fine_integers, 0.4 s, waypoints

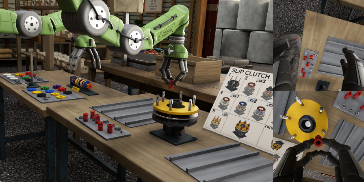R 616 -287 1029, -2 0 -100, -3 100 0, 16, tips 18 -16 146, 18 16 146, -18 7 143, -18 -7 143. L 567 146 1035, 0 1 -100, 99 -13 0, 126, tips 19 74 147, 18 -74 147, -18 -74 146, -18 74 147. Base. Camera -482 -799 1250, 83 52 -22, 54 -84 6
61605,-28667,102926,500,-31250,36,1639,1837,-1611,14603,1842,1628,14607,-1842,714,14304,-1842,-695,14318,56687,14589,103476,-23593,-20682,-78,12610,1855,7355,14680,1842,-7411,14684,-1842,-7442,14636,-1842,7406,14671,0,0,0

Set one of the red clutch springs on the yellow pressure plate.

66095,-31966,102926,529,-31413,31,233,1838,-776,14310,1842,334,14110,-1842,328,14150,-1842,-309,14164,56629,14638,103483,-23622,-20711,3,12610,1830,7284,14756,1842,-7343,14697,-1842,-7544,14638,-1842,7558,14605,59,34,1
